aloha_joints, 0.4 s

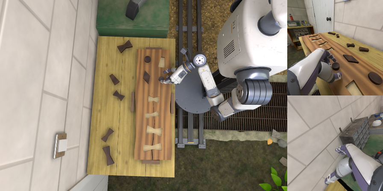R joints 56 46 -28 138 21 -110 126, 537 -251 1280, 82 36 -45, 40 -92 1, 96, tips 15 -12 123, 21 106 124, 4 106 125, -13 107 122, -28 104 102. L joints -5 10 -58 126 -60 -104 118, 379 76 922, 65 -14 -75, -35 -93 -13, 26, tips 16 -18 124, 15 -76 125, 6 -43 73, -10 -41 62, -21 -38 57. Torso joints 764. Base. Camera 492 375 1974, 0 -17 -98, -100 -3 1
[-0.081, 0.172, -1.012, 2.202, -1.048, -1.807, 2.052, 0.27, 0.016, -0.018, 0.124, 0.015, -0.076, 0.125, 0.006, -0.043, 0.073, -0.010, -0.041, 0.062, -0.021, -0.038, 0.057, 0.981, 0.809, -0.497, 2.407, 0.372, -1.927, 2.204, 1.00, 0.015, -0.012, 0.123, 0.021, 0.106, 0.124, 0.004, 0.106, 0.125, -0.013, 0.107, 0.122, -0.028, 0.104, 0.102, 0.764, 0.000, 0.000, 0.000]

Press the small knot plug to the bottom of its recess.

[-0.113, 0.136, -0.945, 2.283, -0.911, -1.787, 2.072, 0.27, 0.015, -0.019, 0.124, 0.015, -0.075, 0.125, 0.006, -0.044, 0.074, -0.010, -0.041, 0.065, -0.021, -0.038, 0.058, 0.980, 0.809, -0.497, 2.407, 0.371, -1.926, 2.205, 1.00, 0.015, -0.012, 0.123, 0.021, 0.106, 0.124, 0.004, 0.106, 0.125, -0.013, 0.107, 0.122, -0.028, 0.104, 0.102, 0.764, 0.000, 0.000, 0.000]
